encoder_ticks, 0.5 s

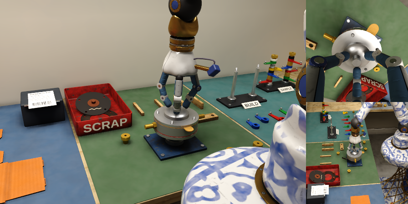R joints 35 24 33 123 -21 38 -68, 435 -45 122, 1 0 -100, 18 98 0, 35, tips 0 -26 146, 22 13 146, -22 13 147. Torso joints 572. Base. Camera -65 379 429, 75 -52 -42, -56 -83 3
2446,2322,2420,3444,1809,2482,1277,35,0,-26,146,22,13,146,-22,13,147,572,0,0,2048

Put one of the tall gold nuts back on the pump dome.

2394,2378,2503,3338,1754,2574,1151,36,0,-26,147,23,13,146,-22,13,147,573,0,0,2048
